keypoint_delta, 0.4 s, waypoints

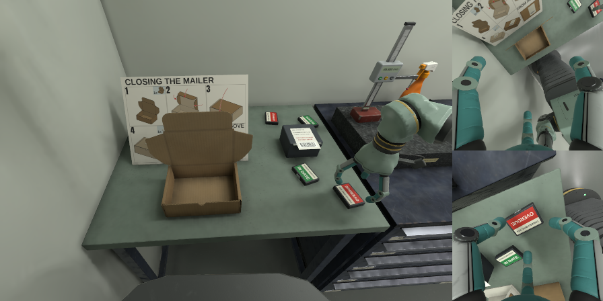R 380 494 373, 0 100 0, -72 0 -69, 81, tips 0 -49 147, 42 24 146, -42 24 146. L -109 28 395, 0 100 0, 100 0 2, 142, tips 0 82 147, 71 -41 147, -71 -41 147. Base. Camera 571, 0 69 72, 100 0 0

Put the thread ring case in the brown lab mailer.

R503550500503500504498501496t500500500i500500500m500500500 L499500500501500500501500500
